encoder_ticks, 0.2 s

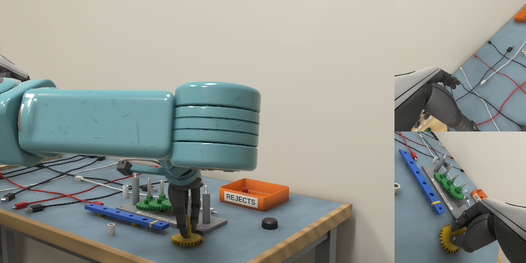R joints 118 79 -121 136 50 -46 50, 449 -260 30, 7 3 -100, 92 38 8, 5, tips 16 36 123, 24 55 125, 6 59 125. L joints 79 63 -33 129 72 -105 51, 459 292 206, 0 0 -100, -100 0 0, 96, tips 15 12 123, 21 -106 124, 4 -106 125. Torso joints 225. Base. Camera -269 -860 375, 77 61 -17, 62 -78 -1
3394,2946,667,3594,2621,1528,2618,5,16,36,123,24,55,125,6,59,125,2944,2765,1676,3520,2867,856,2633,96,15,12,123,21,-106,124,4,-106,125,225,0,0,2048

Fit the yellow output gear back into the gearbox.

3398,2943,673,3598,2622,1513,2633,0,16,47,120,23,49,123,6,52,123,2944,2765,1676,3520,2868,856,2633,96,15,12,123,21,-106,124,4,-106,125,225,0,0,2048
